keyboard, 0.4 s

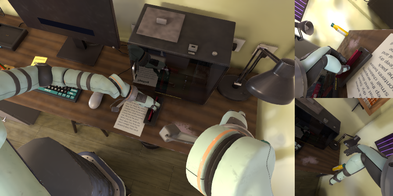R 142 390 99, 0 100 0, 68 0 74, 81, tips 13 -10 103, 18 89 104, 3 90 105. L 23 759 309, 37 93 5, -89 34 32, 3, tips 13 -32 104, 17 -47 105, 3 -48 105. Camera 789, 0 90 43, 100 0 0

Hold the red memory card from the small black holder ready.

R> a2 f5 w6 i1 j3 x11 thumb 0 11 1 index 0 -11 1 middle 0 -11 0 L> a1 r7 x2
